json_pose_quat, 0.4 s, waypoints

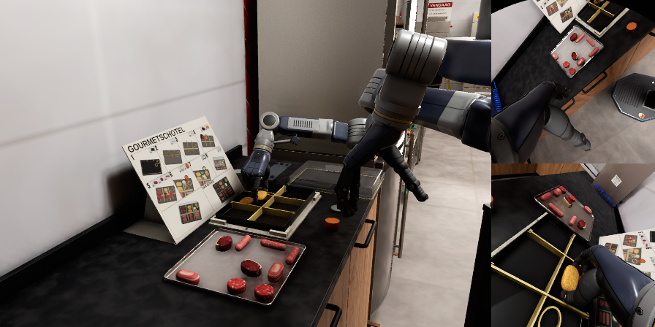R 460 -399 49, 1 1 -100, 50 87 2, 36, tips 15 11 125, 15 78 126, 6 45 63, -10 42 56, -22 42 51. L 303 185 272, -30 22 -93, -76 53 37, 96, tips 15 12 123, 21 -106 124, 4 -106 125, -13 -107 122, -28 -104 102. Base. Camera 567 792 549, -5 -95 -31, -100 6 -3
{"right": {"position": [0.460, -0.399, 0.049], "rotation": [0.005, 0.259, 0.966, 0.007], "gripper": 0.036, "thumb": [0.015, 0.011, 0.125], "index": [0.015, 0.078, 0.126], "middle": [0.006, 0.045, 0.063], "ring": [-0.010, 0.042, 0.056], "little": [-0.022, 0.042, 0.051]}, "left": {"position": [0.303, 0.185, 0.272], "rotation": [0.085, 0.453, -0.871, -0.171], "gripper": 0.096, "thumb": [0.015, 0.012, 0.123], "index": [0.021, -0.106, 0.124], "middle": [0.004, -0.106, 0.125], "ring": [-0.013, -0.107, 0.122], "little": [-0.028, -0.104, 0.102]}, "base": [0.000, 0.000, 0.000]}

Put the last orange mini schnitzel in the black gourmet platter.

{"right": {"position": [0.461, -0.397, 0.045], "rotation": [0.004, 0.269, 0.963, 0.008], "gripper": 0.020, "thumb": [0.016, 0.019, 0.124], "index": [0.016, 0.069, 0.125], "ring": [-0.011, 0.042, 0.056], "little": [-0.021, 0.042, 0.051]}, "left": {"position": [0.304, 0.185, 0.272]}}
